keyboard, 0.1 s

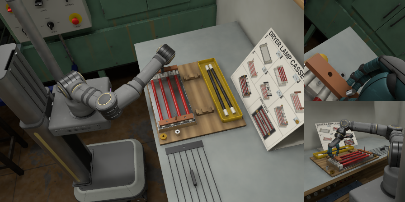R -75 918 931, -1 100 1, -17 -1 99, 19, tips 14 23 104, 20 55 105, 6 55 105. Base. Camera 1009, -11 78 62, 99 13 0

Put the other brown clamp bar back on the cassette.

> f3 x15
